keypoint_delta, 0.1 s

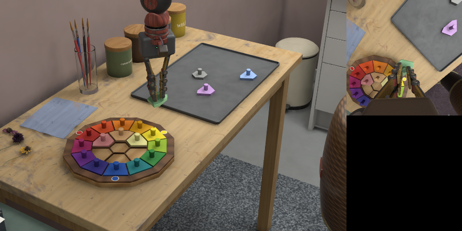R -47 764 1346, 0 100 1, 96 0 26, 12. Base. Camera 1721, 0 53 85, 100 0 0

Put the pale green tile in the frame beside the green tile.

R480501436511499502487500496 B500500500
